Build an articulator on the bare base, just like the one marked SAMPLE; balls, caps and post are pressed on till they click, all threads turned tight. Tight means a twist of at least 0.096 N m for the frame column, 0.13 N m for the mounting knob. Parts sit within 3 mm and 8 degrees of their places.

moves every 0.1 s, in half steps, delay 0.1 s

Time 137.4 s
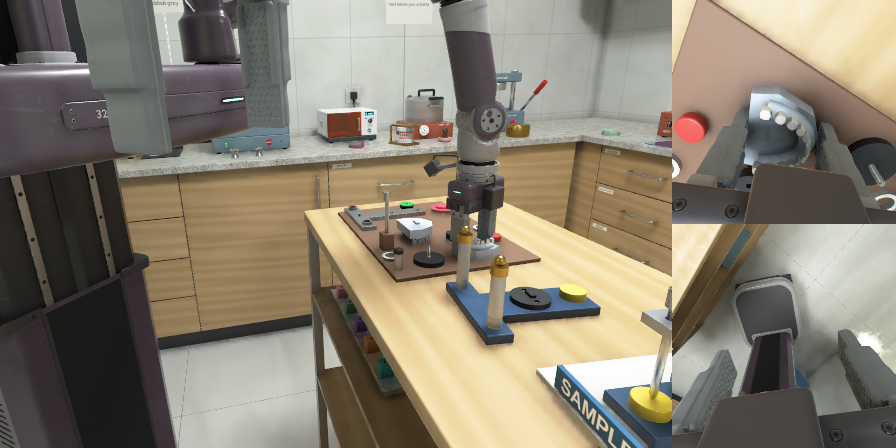C519 R482504317501600500455500410094e442391330 L557575438500600500418500443059e533451434

L500458485500480500500
L500472480500470500500
L501486477500464500500
L502494475500464500500
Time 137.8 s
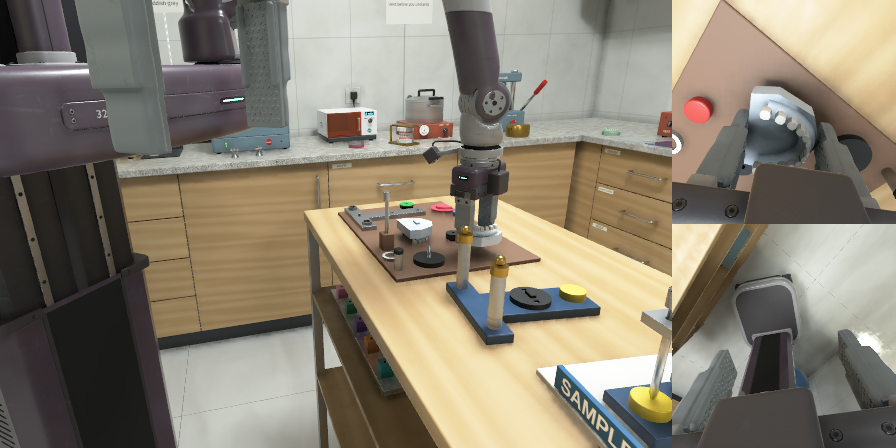C519 R482504317501600500455500410094e442391330 L558568435500600500429500429059e532446431

L501496477500464500500
L501496477498464499500
L501496477498464499500
L501496477500464500500
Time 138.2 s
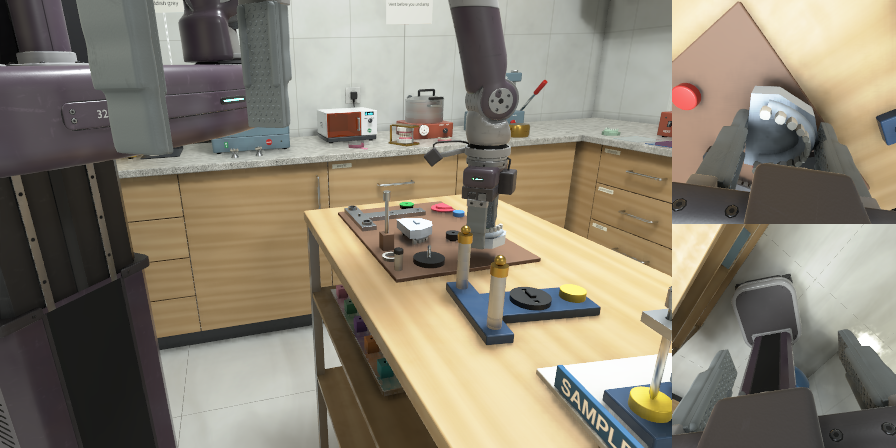C519 R482504317501600500455500410094e442391330 L559568429500600500452500412059e532446427

L501496477500464500500
L500496476498464499500
L500496476498464499500
L501496477500464500500
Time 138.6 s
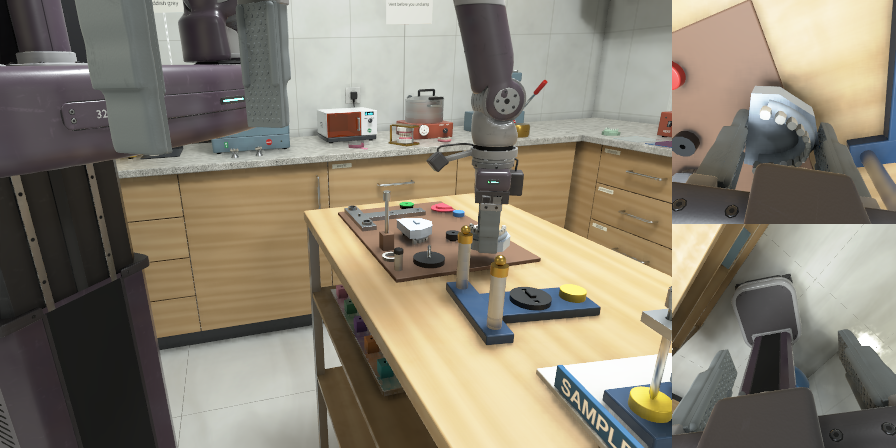C519 R482504317501600500455500410094e442391330 L559567424500600500478500402059e532445423

L501496477500464500500
L501496477498462499500
L500496476498464499500
L500496476500464500500
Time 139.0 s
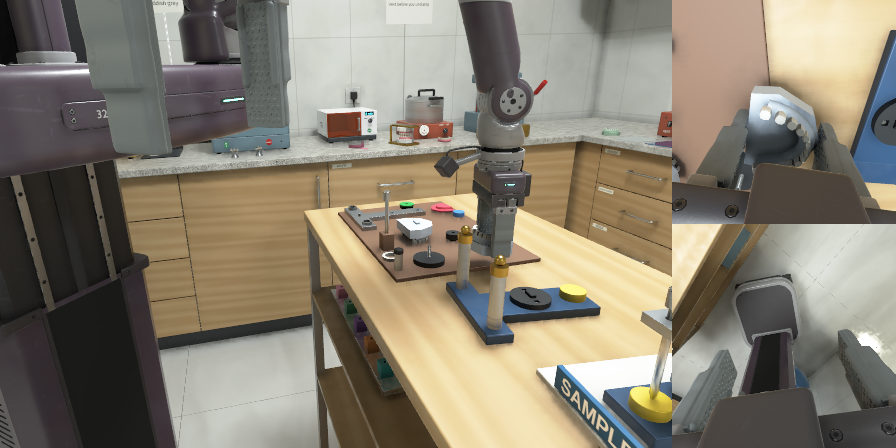C519 R482504317501600500455500410094e442391330 L560567419500600500507500400059e532445420

L501496477500464500500
L501496477498464499500
L501496477498464499500
L501496477500464500500
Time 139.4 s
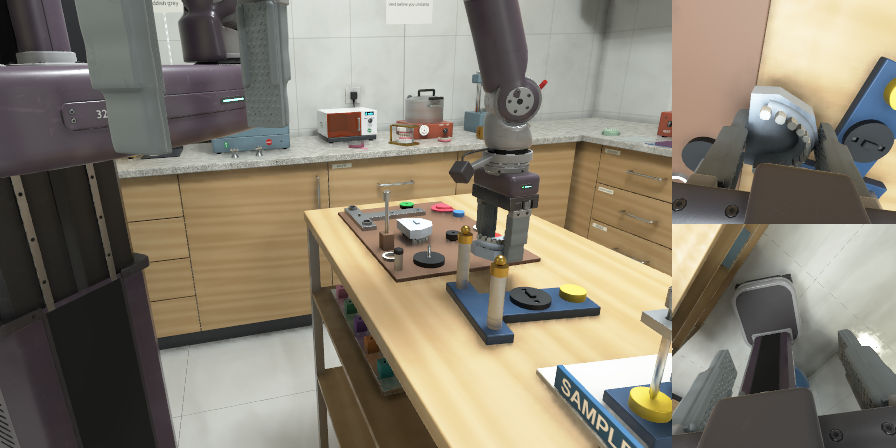C519 R482504317501600500455500410094e442391330 L561567415500600500531500405059e532446417

L501496477500464500500
L501494477498464499500
L501494477498464499500
L501496477500464500500
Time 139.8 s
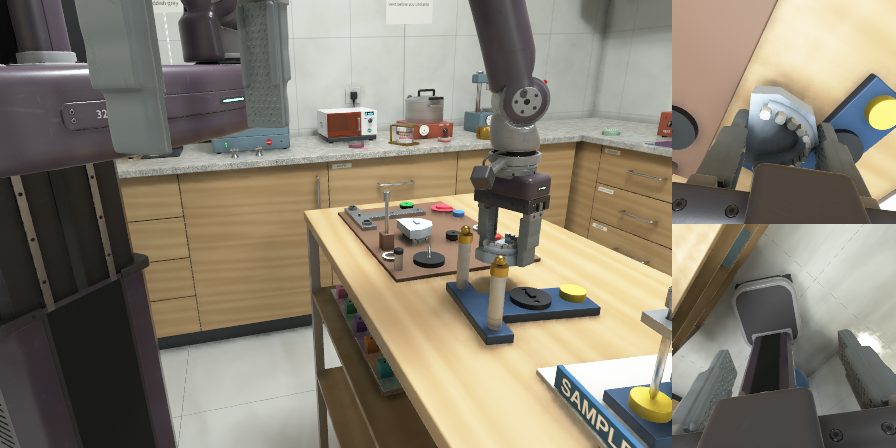C519 R482504317501600500455500410094e442391330 L562567409500600500559500419059e532446413

L501496477500464500500
L501496477500464500500
L501496477498464499500
L500496476498464499500
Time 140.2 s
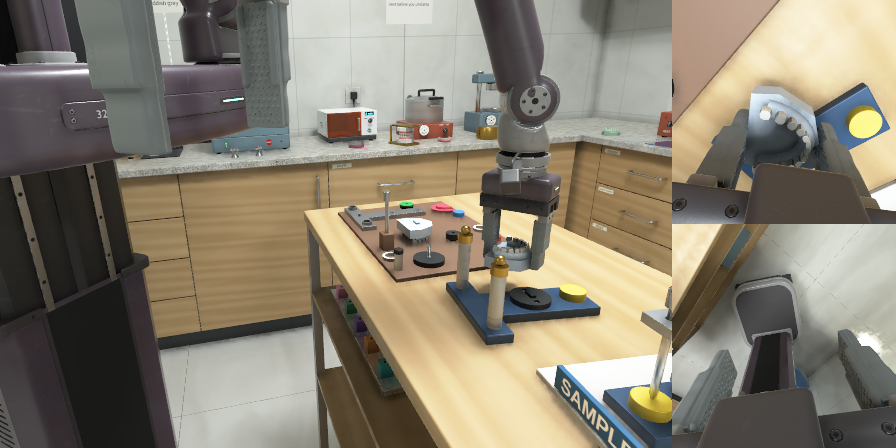C519 R482504317501600500455500410094e442391330 L562566404500600500579500439059e532446409

L501496477500464500500
L501496477500464500500
L501496477498464499500
L501496478498464499500
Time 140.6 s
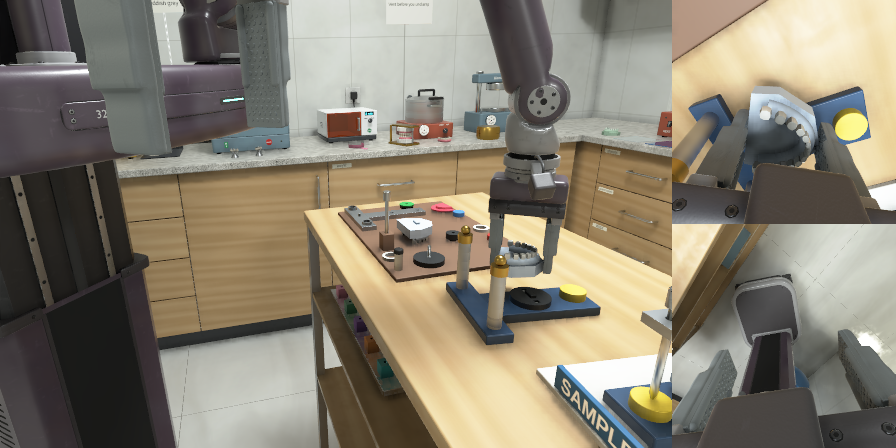C519 R482504317501600500455500410094e442391330 L563566399500600500593500463059e532446406

L501496478500464500500
L501496477500464500500
L501498477500464500500
L501498478500466500500
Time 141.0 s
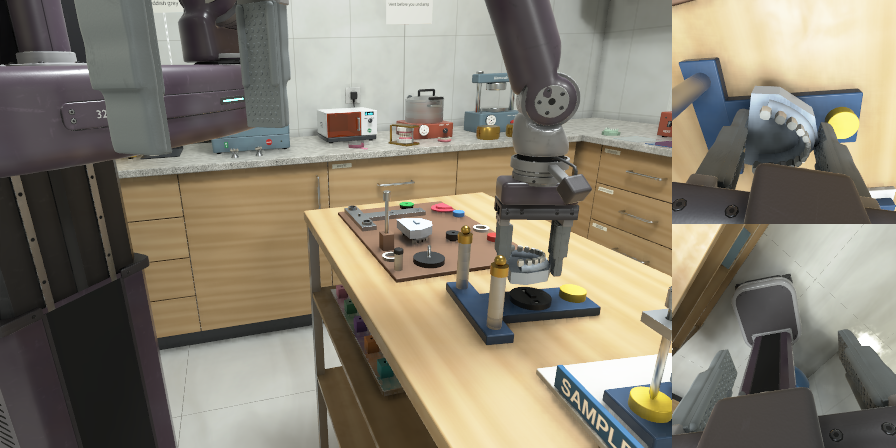C519 R482504317501600500455500410094e442391330 L564566394500600500600500491059e531447402

L500502485498474499500
L500504489498484499500
L498502495500492500500
hold
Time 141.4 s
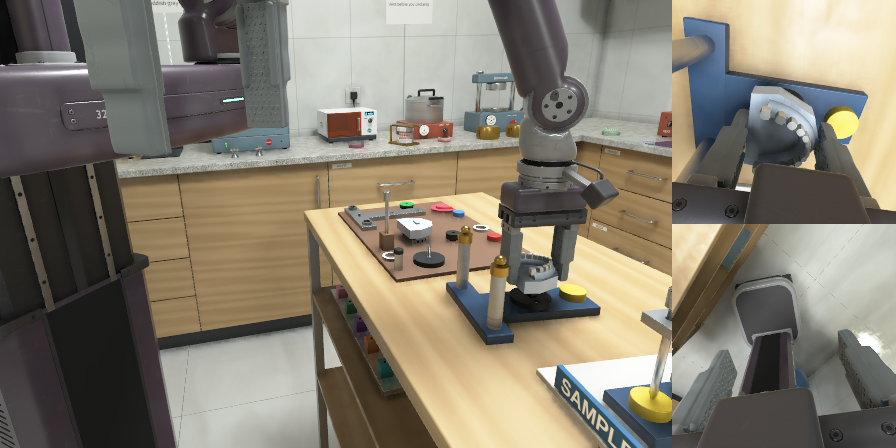C519 R482504317501600500455500410094e442391330 L564567391500600500600500508059e531449401

hold
hold
L500502500
L499506502
L497508501
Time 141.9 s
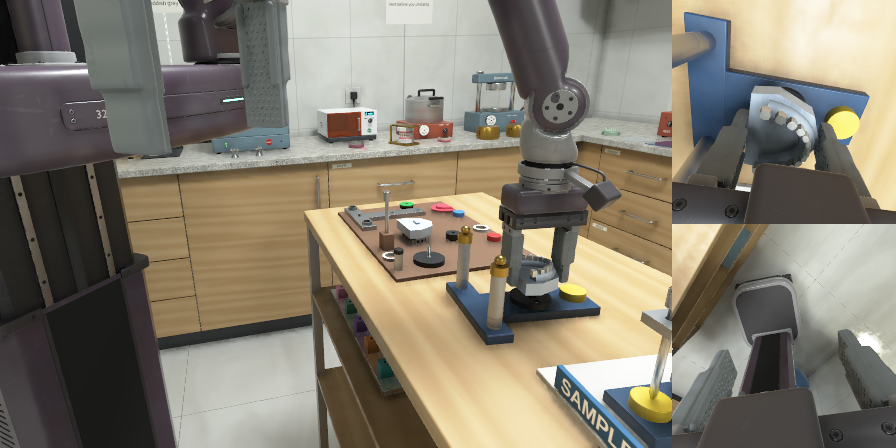C519 R482504317501600500455500410094e442391330 L564568391500600500600500508059e532450401

L497508501
L498508499
L498508499
L497508501
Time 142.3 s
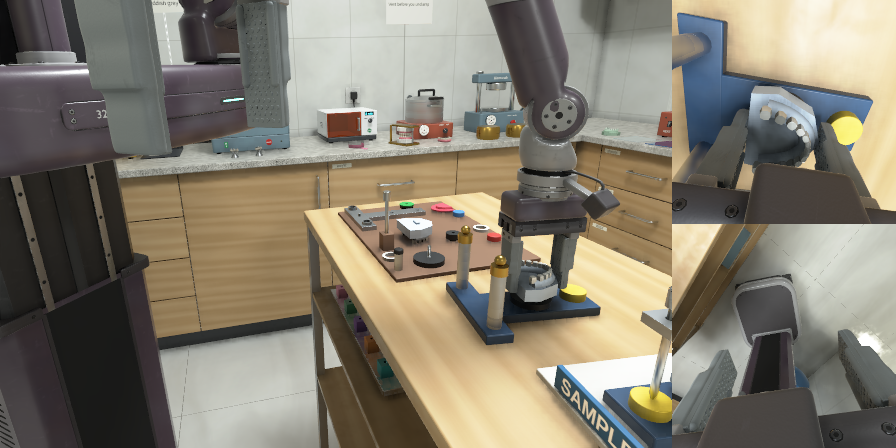C519 R482504317501600500455500410094e442391330 L564570391500600500600500508059e532452400

L497508501
L497508501
L498504499
hold
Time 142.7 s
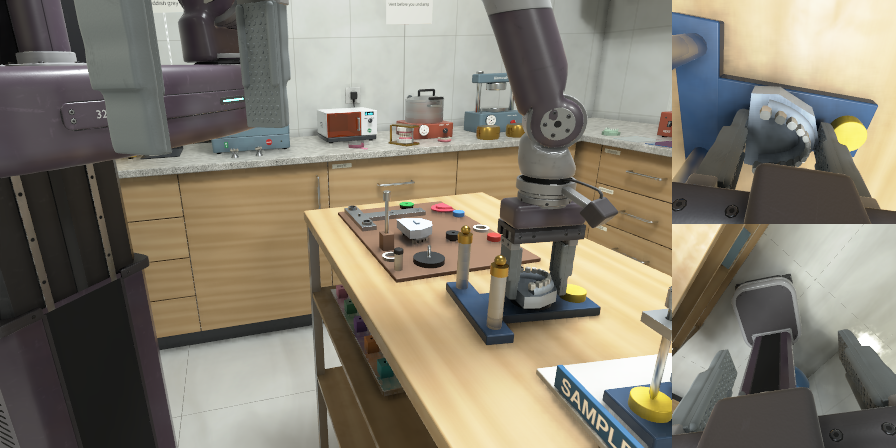C519 R482504317501600500455500410094e442391330 L564572391500600500600500508059e532453400

L497498501
hold
hold
hold
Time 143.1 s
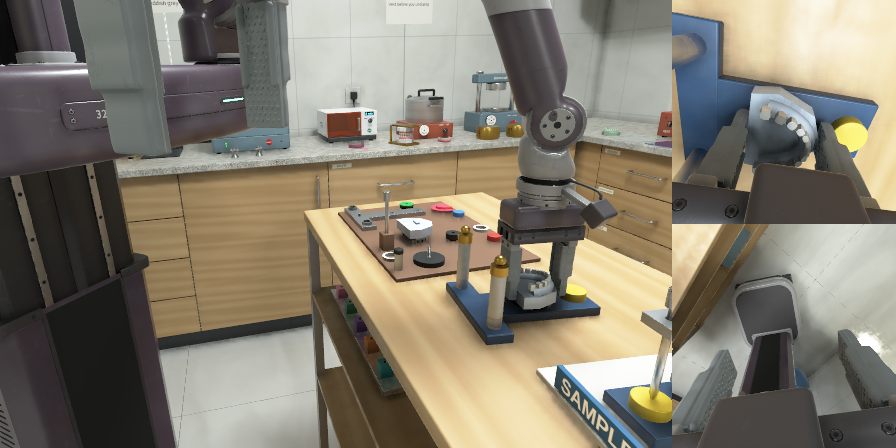C519 R482505317501600500455500410094e442391330 L564572391500600500600500508059e532453400

hold
hold
L498498499500500500511
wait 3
L499490502
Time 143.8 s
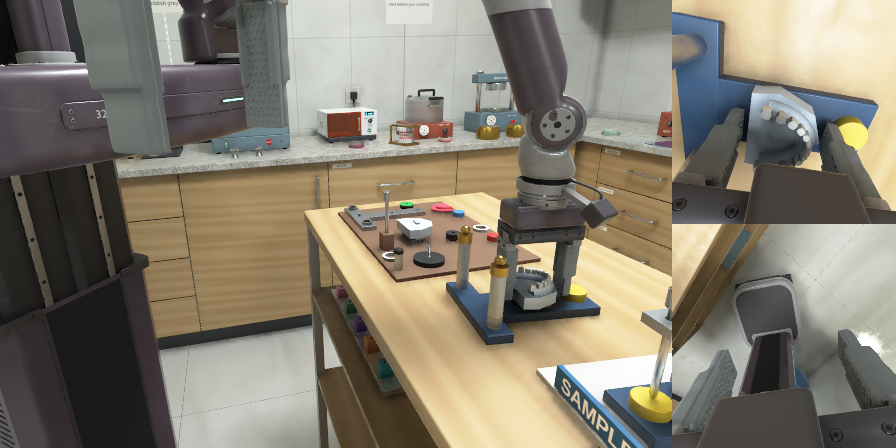C519 R482504317501600500455500410094e442391330 L564572391500600500600500508070e532453400

L498468506
L496452524500498500497
L494448559500496500500
L493462586500494500500
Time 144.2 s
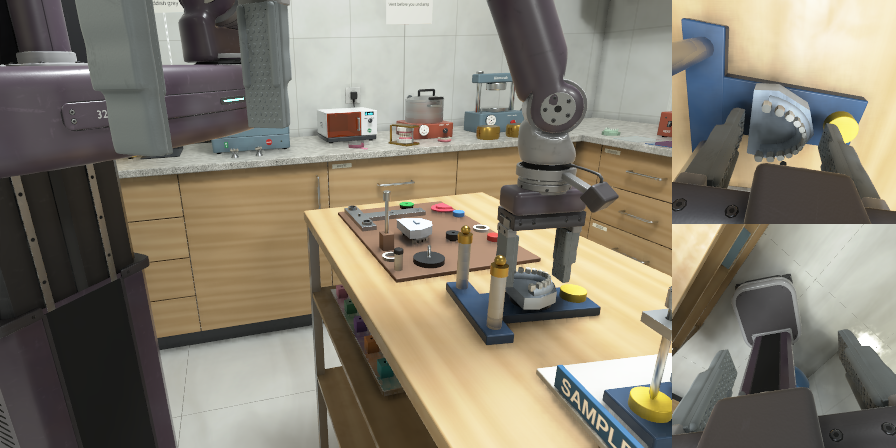C519 R482505317501600500455500410094e442391330 L564565394500600500600500509067e531445405

L492482603500492500500
L492498610502492501497
L493504612502492501500
L492504610502492501500
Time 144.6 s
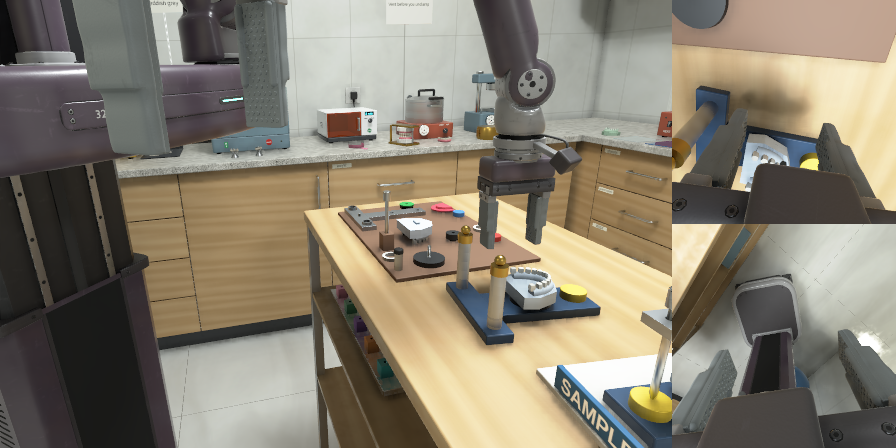C519 R482504317501600500455500410094e442391330 L563562417500600500599500515064e532442421

L492504610502492501500
L491504612502490501497
L491504612503490499500
L491504612503492499500
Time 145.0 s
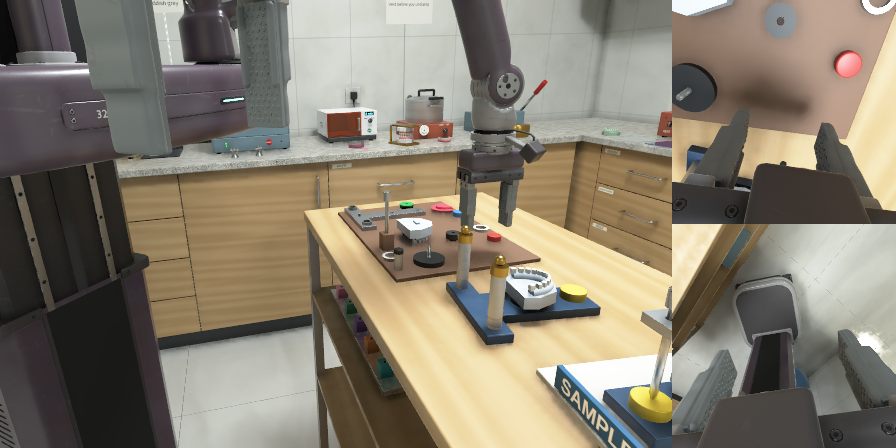C519 R482504317501600500455500410094e442391330 L561563440499600499598501521061e531443437

L491502612503492499500
L491504612502492501496
L491504612502492501500
L489504611503490499500
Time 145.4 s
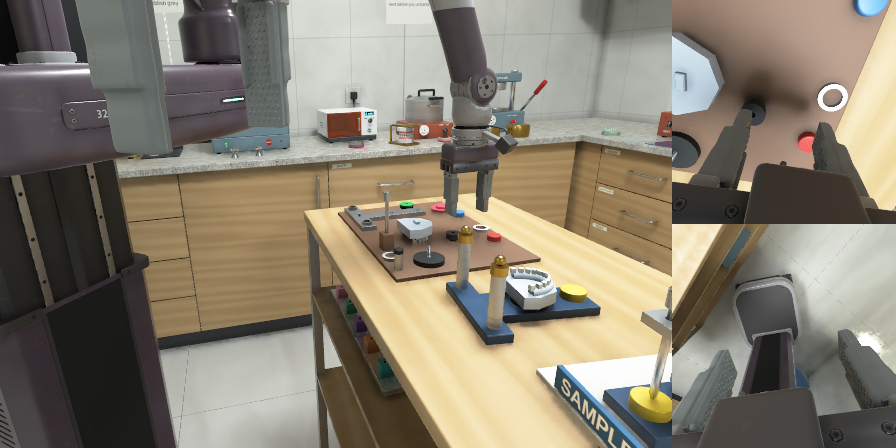C519 R482504317501600500455500410094e442391330 L560564465499600499596501527057e527447453

L492502610503490499500
L491502607503492499496
L491504605503492499500
L492506593503494499500
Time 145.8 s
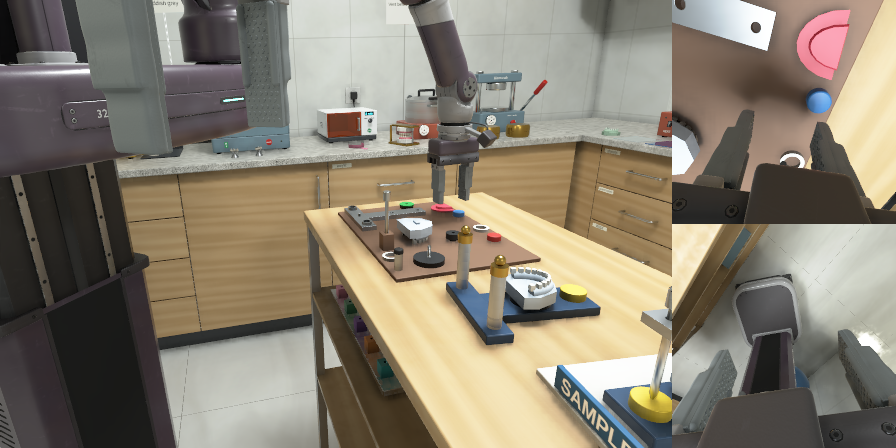C519 R482504317501600500455500410094e442391330 L559565488500600499594500534053e523454466

L493508567502496501500
L495508541502496501500
hold
hold
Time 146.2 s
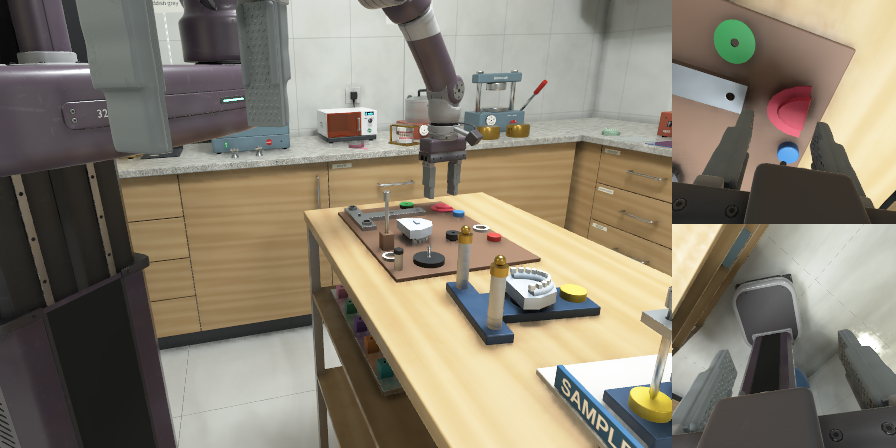C519 R482504317501600500455500410094e442391330 L558567500499600499593501537053e521459471

L498496499
hold
L498506499
L498522499
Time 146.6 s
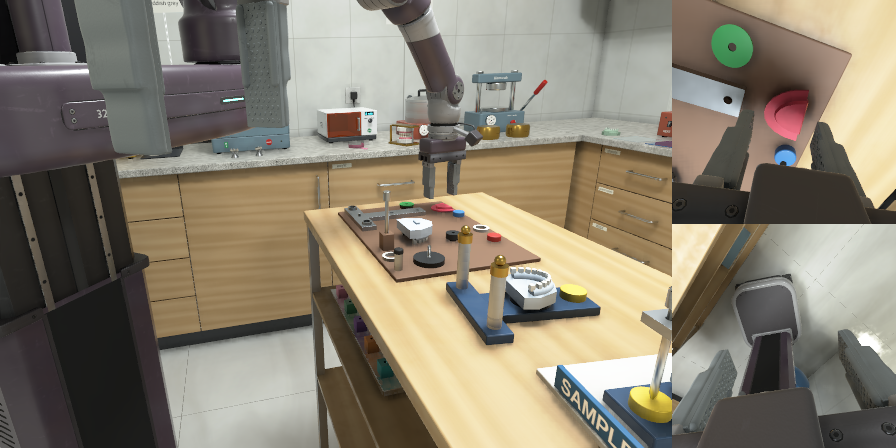C519 R482504317501600500455500410094e442391330 L558568501499600500593500537053e521460471

L498534499
L498536499
L498524499501500498500
L498510499
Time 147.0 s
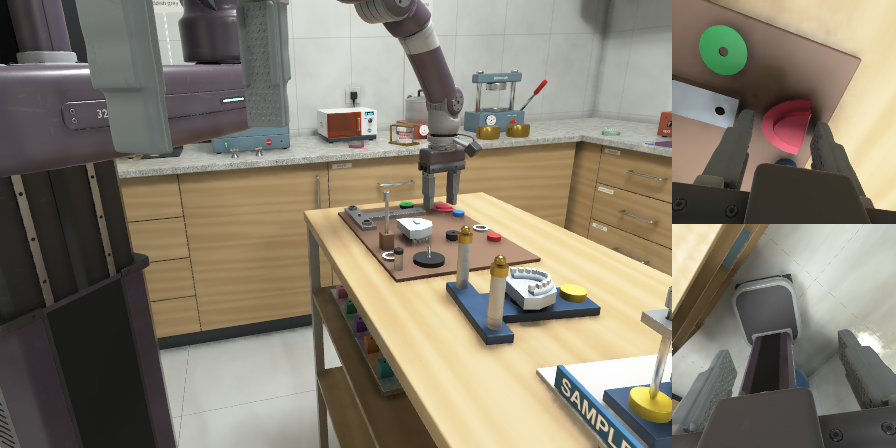C519 R482504317501600500455500410094e442391330 L558575501499600500593501537053e522466471

hold
hold
L496496498500500500483
hold
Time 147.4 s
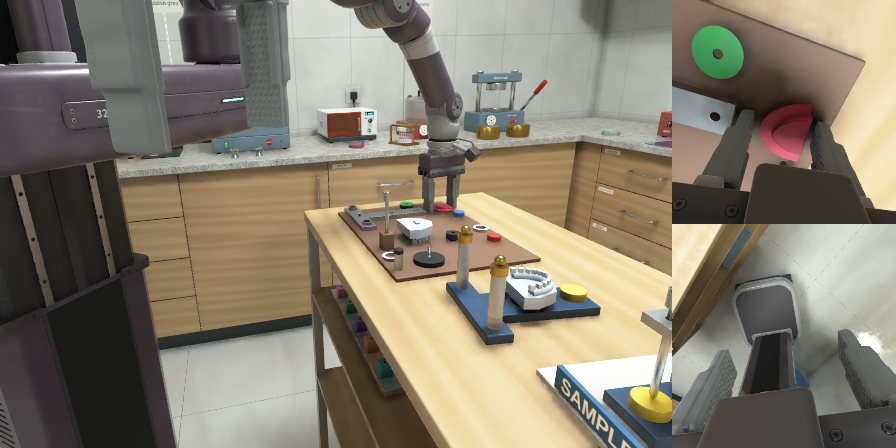C519 R482504317501600500455500410094e442391330 L558576501500600500593500537048e522467471

L498498499
hold
hold
L499498497500500500495
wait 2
L498476495500504500500
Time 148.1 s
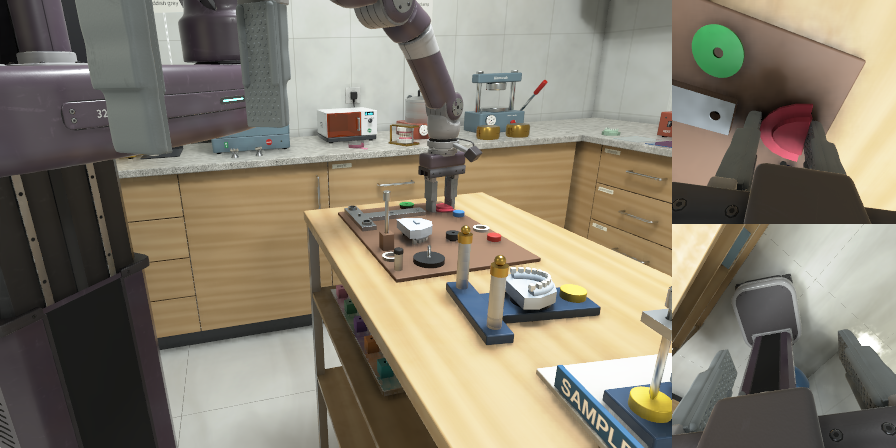C519 R482504317501600500455500410094e442391330 L558576501500600500593500537041e522467471

L498458488500510500500
L499458478500520500500
L498470464500530500500
L500482459500534500500
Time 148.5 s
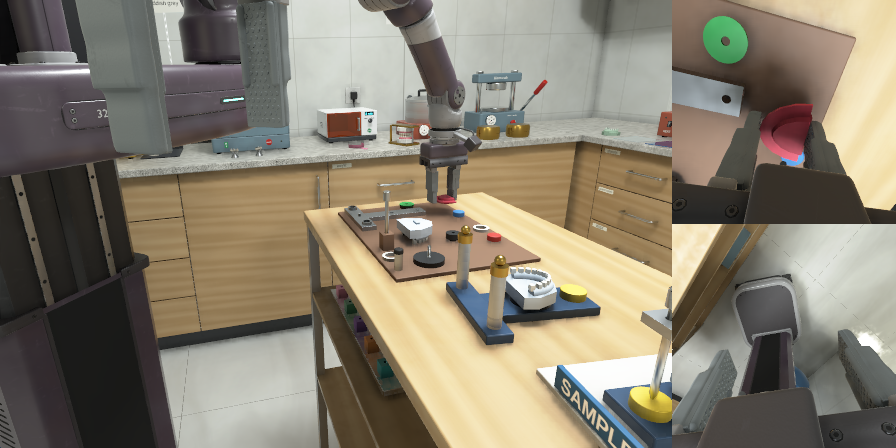C519 R482504317501600500455500410094e442391330 L558568496500600501597500523041e522457468

L500490459500536500500
L500494459499536502500
L500494459500536500500
L500494459498536499500
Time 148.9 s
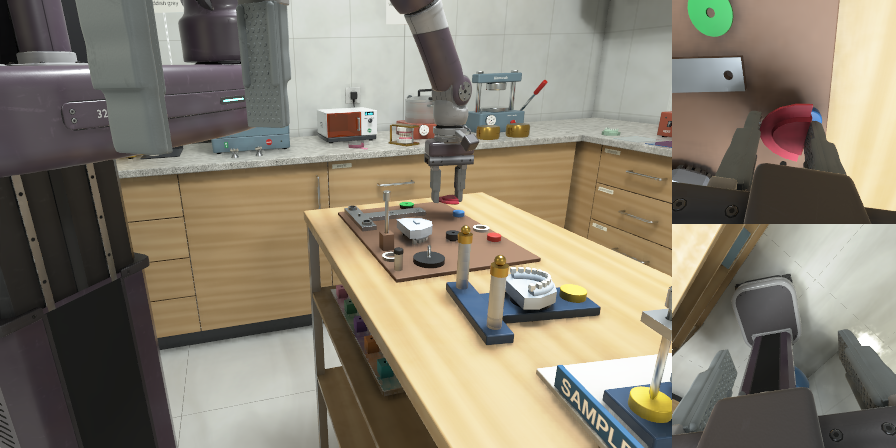C519 R482504317501600500455500410094e442391330 L559567487500600501600500495041e524453464

L500494459498536499500
L501494457499536502500
L500494459500536500500
L500494459500536500500
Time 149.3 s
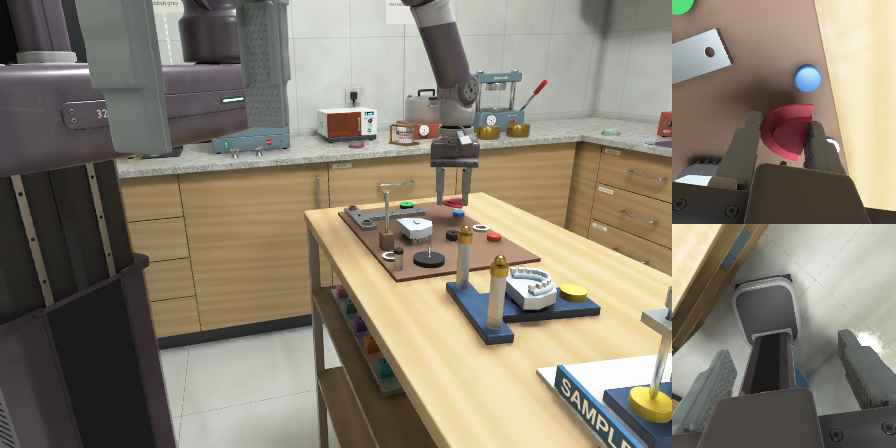C519 R482504317501600500455500410094e442391330 L559566478500600500595500468041e526451459

L500494459500536500500
L499496458500536500500
L500494459500536500500
L500492459500536500500
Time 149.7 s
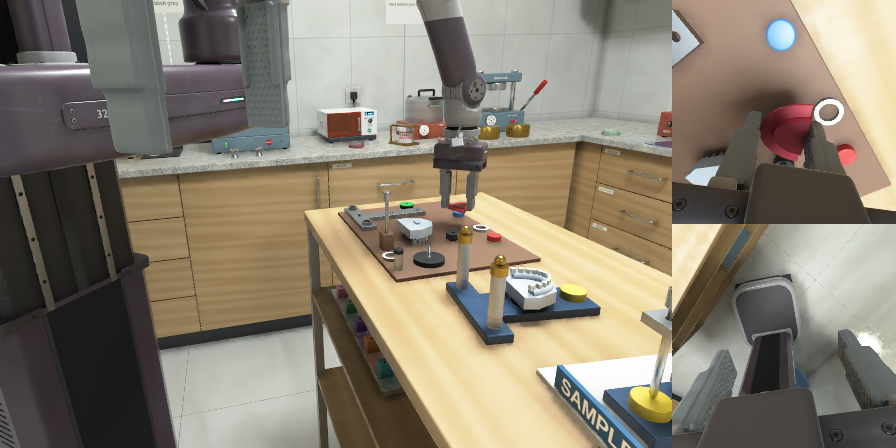C519 R482504317501600500455500410094e442391330 L560565469500600500582500443041e527448453

L501494457500536500500
L499494456499536502500
L500494459500536500500
L500494459498536499500
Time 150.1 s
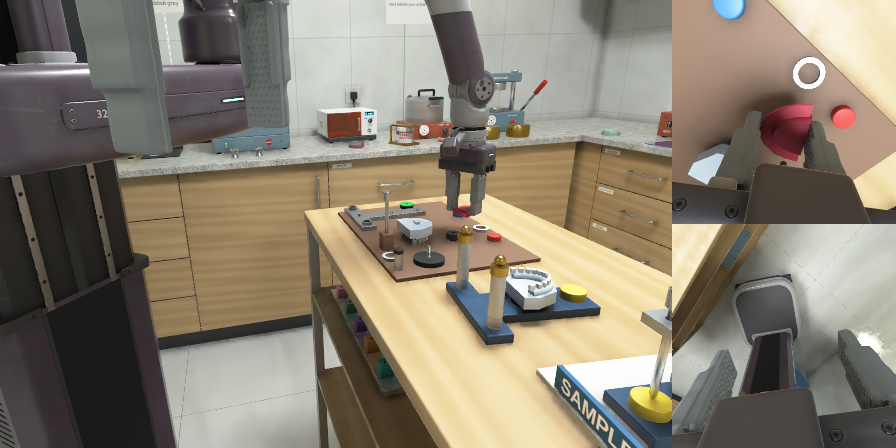C519 R482504317501600500455500410094e442391330 L560564460500600501563501422041e529446448

L500494459498536499500
L500494459500536500500
L500494459500536500500
L500494459500536500500
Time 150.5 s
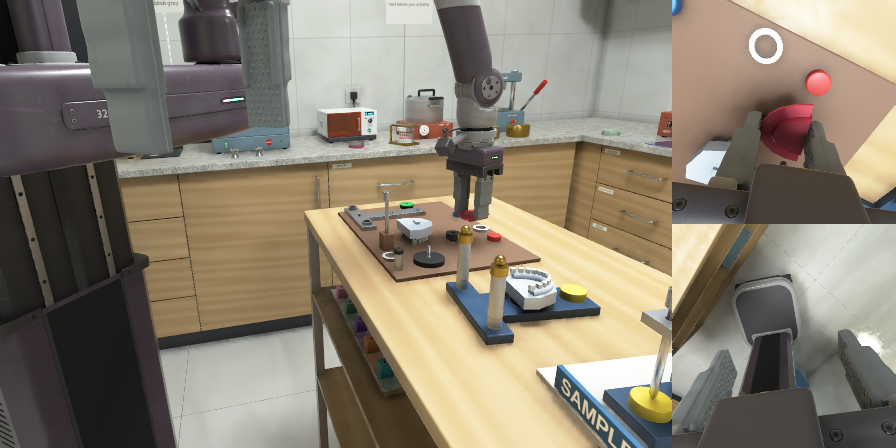C519 R482504317501600500455500410094e442391330 L561564451500600500539500408041e530444442

L500494459500536500500
L499494458500536500500
L499494458500536500500
L500494459500536500500
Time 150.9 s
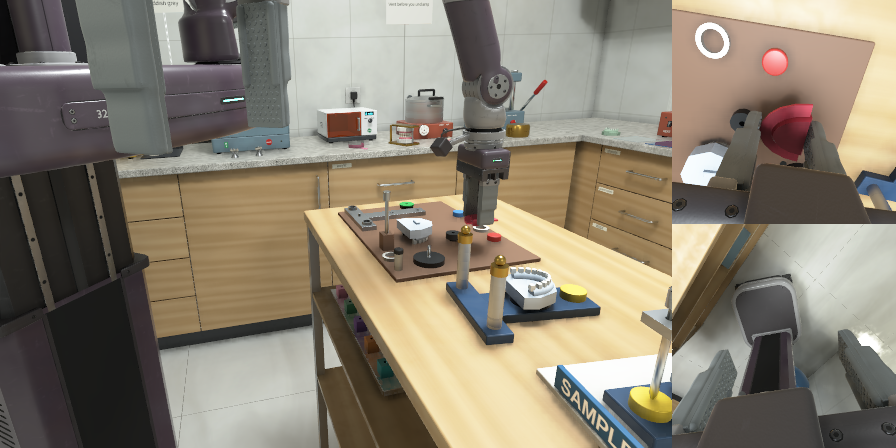C519 R482504317501600500455500410094e442391330 L561563442500600501512501401041e530443436

L500494459500536500500
L500494459500536500500
L500494459498536499500
L499494458498536499500
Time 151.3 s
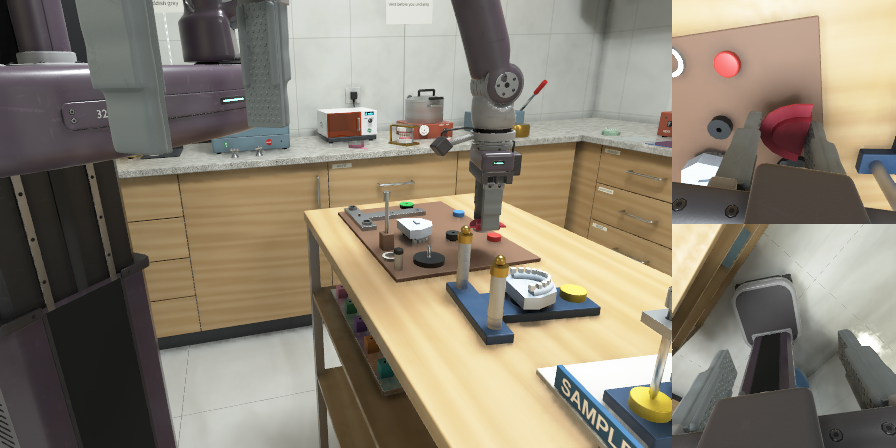C519 R482504317501600500455500410094e442391330 L562562433500600500485500401041e531442430

L499494458500536500500
L500494459500536500500
L502494460500536500500
L501494457500536500500
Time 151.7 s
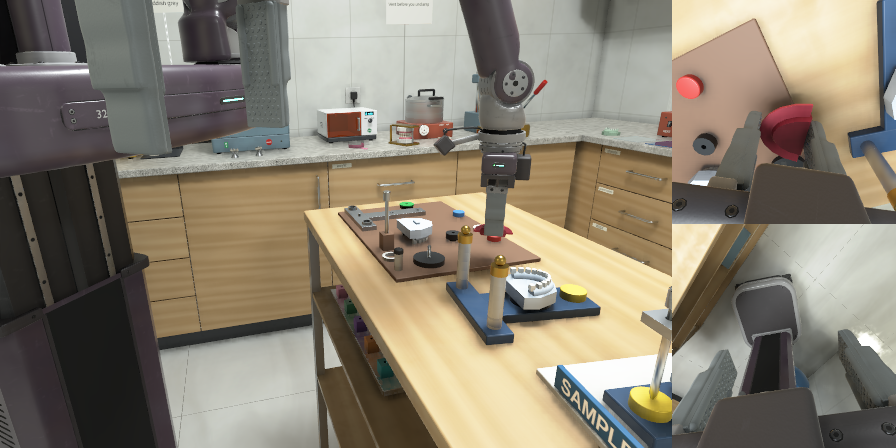C519 R482504317501600500455500410094e442391330 L563561424500600500458500409041e531441424

L500494459500536500500
L500494459500536500500
L500494459500536500500
L500494459500536500500
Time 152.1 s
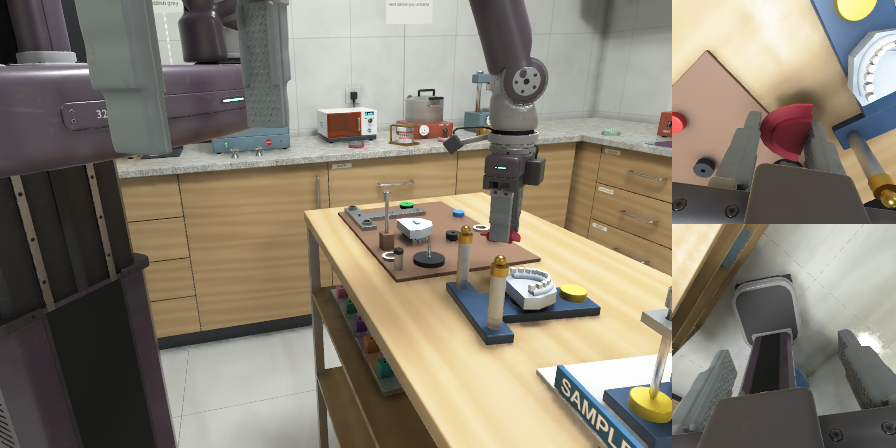C519 R482504317501600500455500410094e442391330 L563560415500600501434501425041e531441417

L500494461498536499500
L500494459498536499500
L500494459500536500500
L500496459500536500500
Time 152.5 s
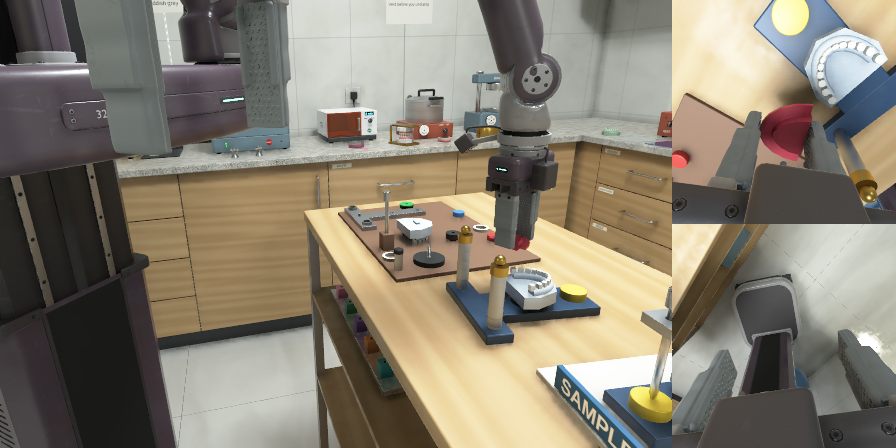C519 R482504317501600500455500410094e442391330 L564560406500600500416500446041e530441411

L500496459500536500500
L500494459500536500500
L500494461500536500500
L499498462498534499500
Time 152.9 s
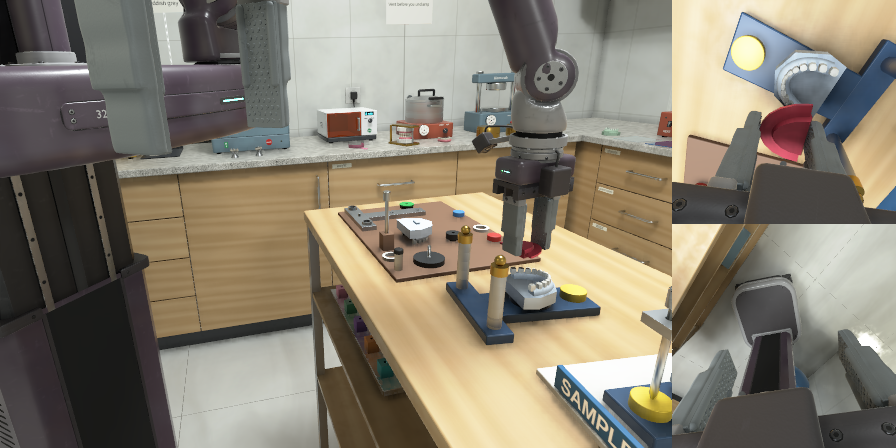C519 R482504317501600500455500410094e442391330 L564559397500600501404500471041e530441405

L501498463498532499500
L501500472500526500500
L500504480500516500500
L500504491500508500500
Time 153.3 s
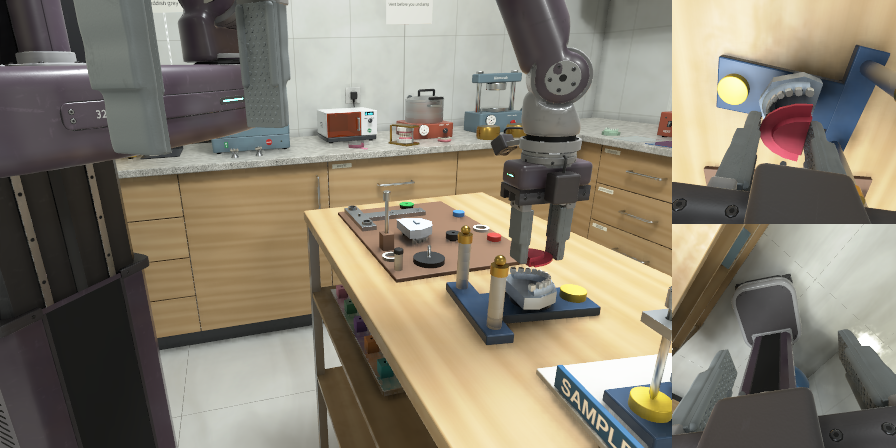C519 R482504317501600500455500410094e442391330 L565560391500600500400500490041e530443402

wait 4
L497498501
hold
hold
L497500501
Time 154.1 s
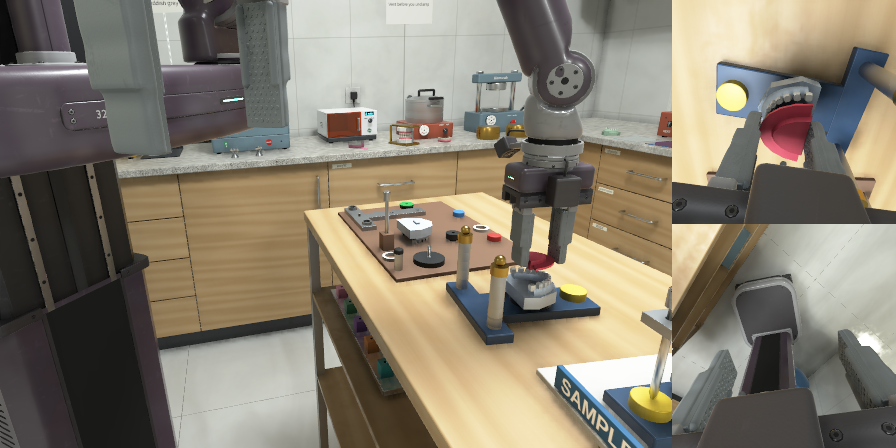C519 R482504317501600500455500410094e442391330 L565560391500600500400500491041e530443401

L497506501
L499508502
L499508502
L497508501
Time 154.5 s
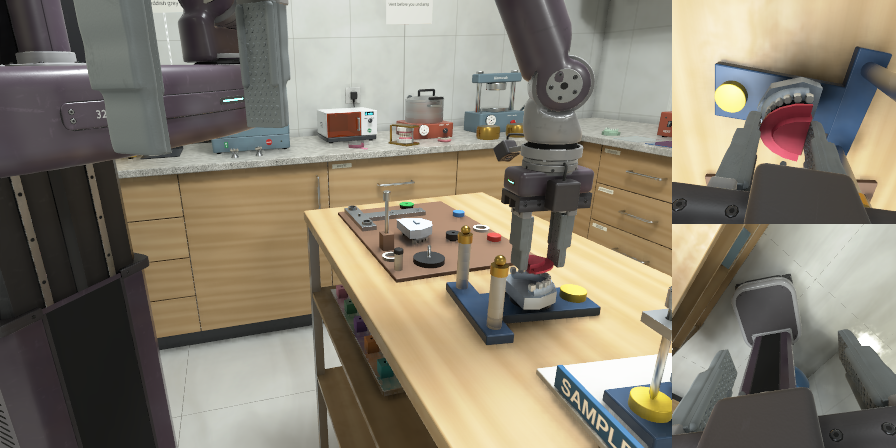C519 R482504317501600500455500410094e442391330 L565562391500600500400500491041e530445401

L497510501
L497508501
L498508499
L498508499
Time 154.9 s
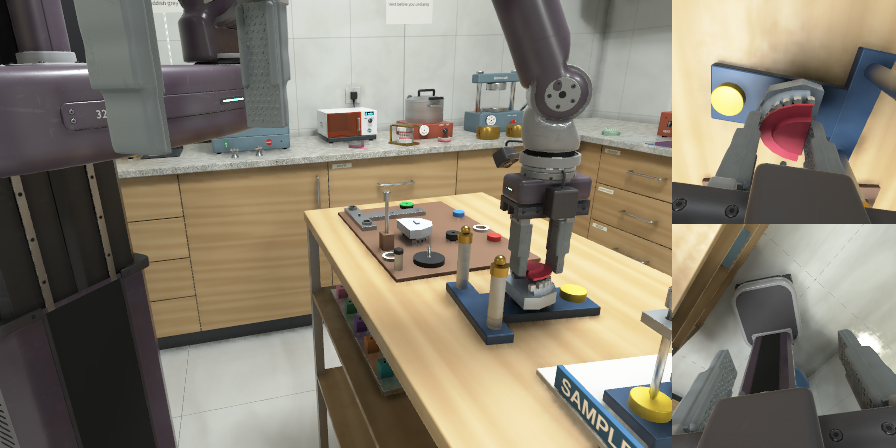C519 R482504317501600500455500410094e442391330 L564564391500600500400500491041e531447401

L499506502
L497502501
L497498501
L497498501500500500500
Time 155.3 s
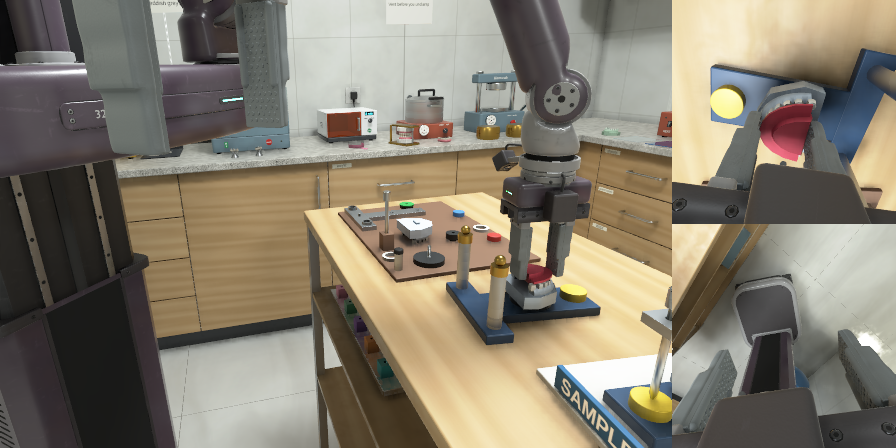C519 R481505317501600500455500410094e442391330 L565565391500600500400500491041e531447401

hold
hold
hold
hold
L498498499500500500511
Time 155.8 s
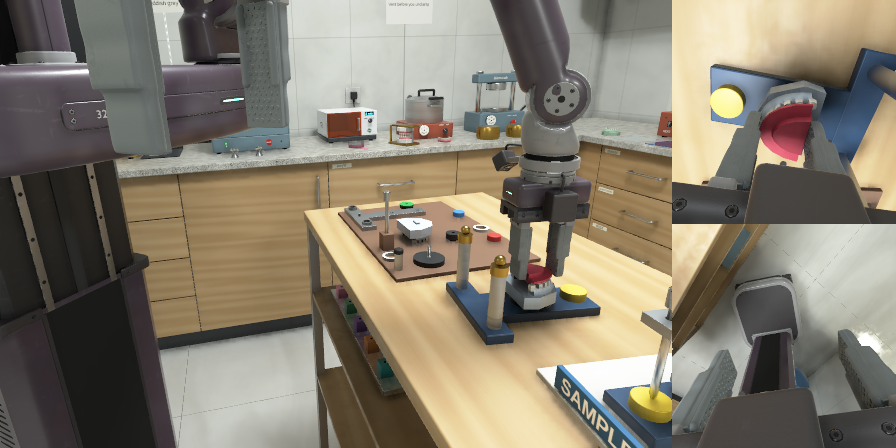C519 R482504317501600500455500410094e442391330 L565565391500600500400500491041e531447401

hold
L497498501
L496486505500498500500
L494464508500494500504
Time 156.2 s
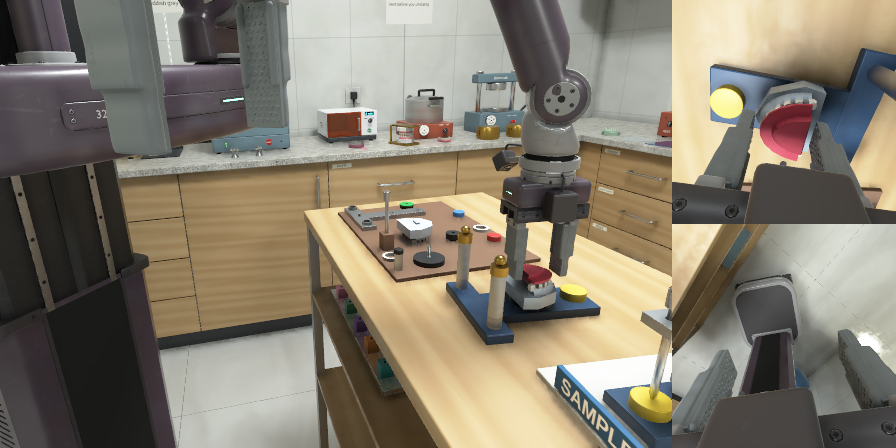C519 R482505317501600500455500410094e442391330 L564565391500600500400500491052e531447401

L489448519500486500500
L480442535500474500503
L476446544500466500500
L475454548499464502503
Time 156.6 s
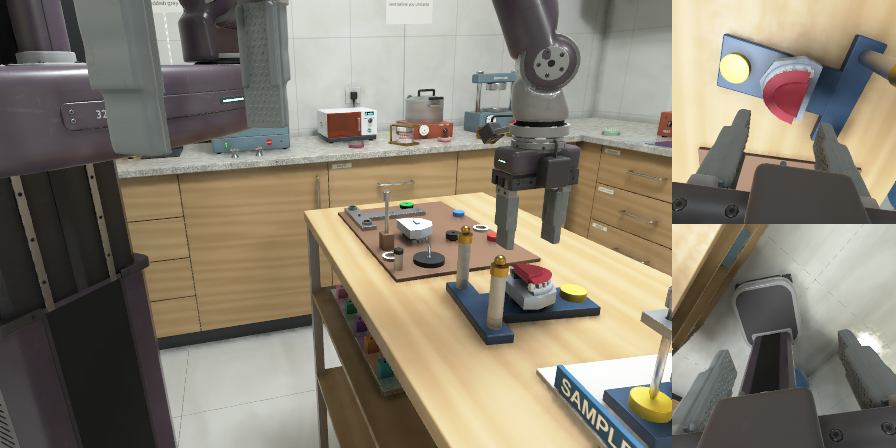C519 R482504317501600500455500410094e442391330 L561552398501600500404501474059e527435406

L477464549499464502500
L477474549500464500503
L476484551502464501500
L475494548501464503503
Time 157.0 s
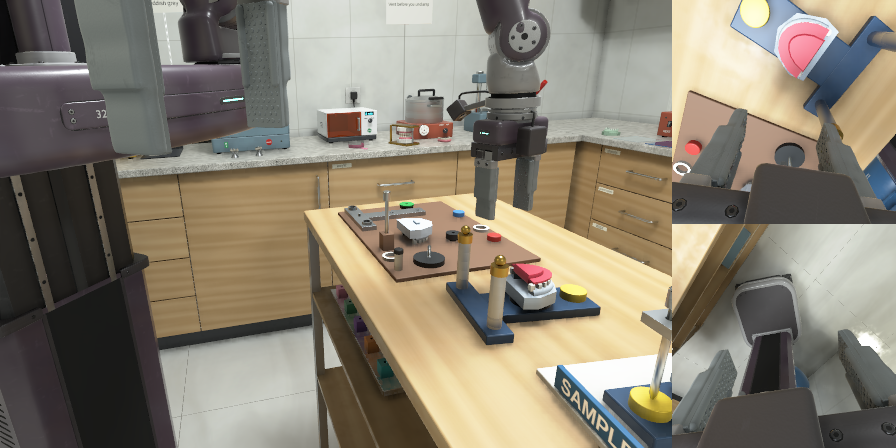C519 R482504317501600500455500410094e442391330 L556547409500600500414500448065e523428413

L475500548500464500500
L475506548500464500503
L477510549500464500500
L477514549502464501503
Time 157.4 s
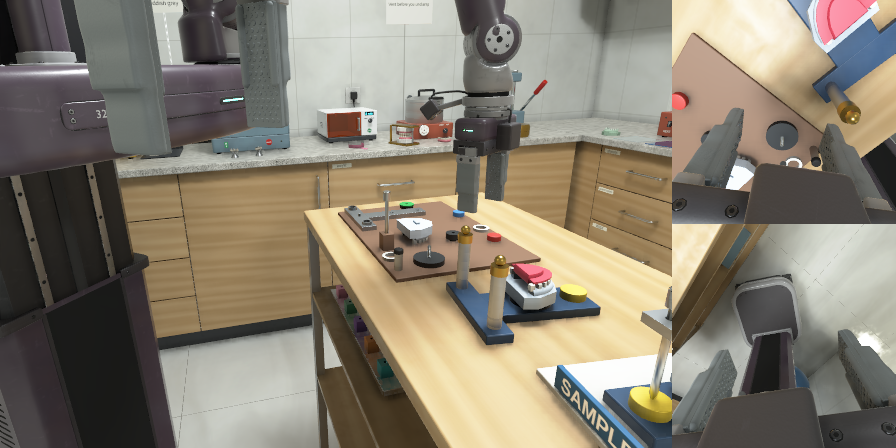C519 R482504317501600500455500410094e442391330 L552548418500600499429500429071e523427419

L475516548502464501500
L475518548500464500503
L475518548500466500500
L474518550502466501503
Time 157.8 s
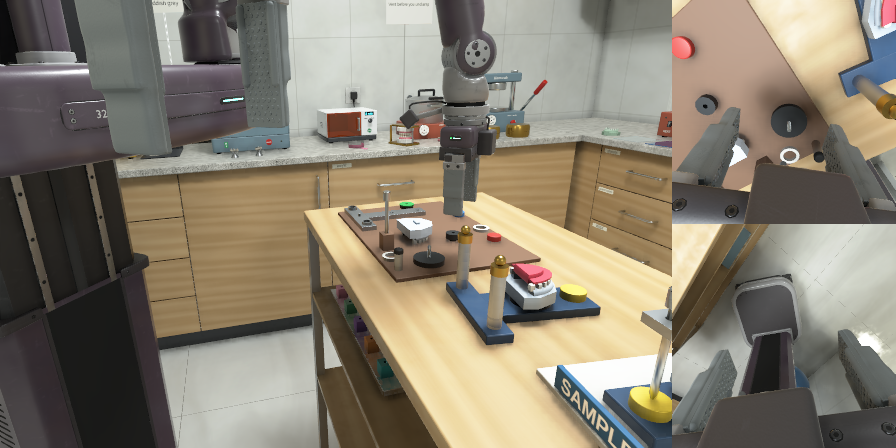C519 R482504317501600500455500410094e442391330 L547552430500600499454499411077e523429428

L475516548502464501500
L475516548500464500503
L475516548500464500500
L475516548501464498503
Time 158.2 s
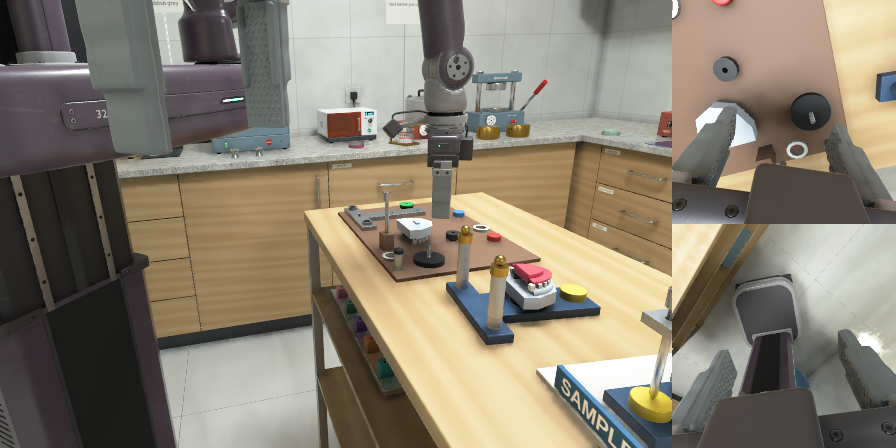C519 R482504317501600500455500410094e442391330 L542556440500600499480499402083e523432436

L475518548503464499500
L475518548502464501503
L476516546500466500500
L476516544500468500500
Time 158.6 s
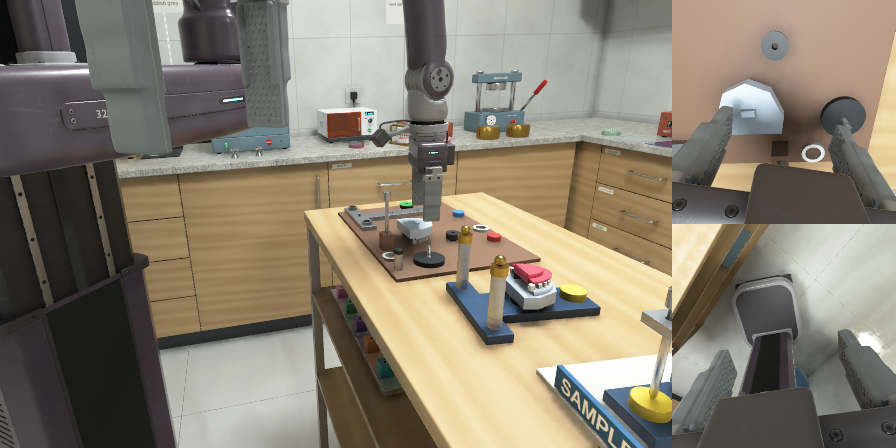C519 R482504317501600500455500410094e442391330 L537561451500600499508499400089e521435445

L481516538500472500500
L484516526503480499500
L489510515503490499500
L496502505500496500500
